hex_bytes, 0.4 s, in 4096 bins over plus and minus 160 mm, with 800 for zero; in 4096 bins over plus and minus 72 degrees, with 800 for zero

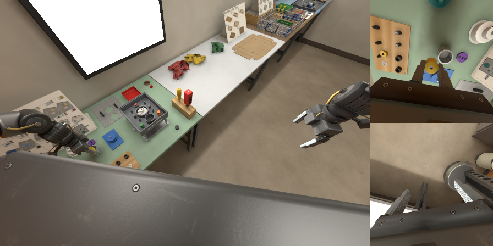R 489 466 233, 0 100 0, -21 0 -98, 110. L -523 654 226, 0 100 0, -71 0 70, 30. Base. Camera 1593, 0 86 52, 100 0 0

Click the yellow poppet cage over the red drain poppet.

8008008008008008000004A98B65237FF7FE66BFFF800800800
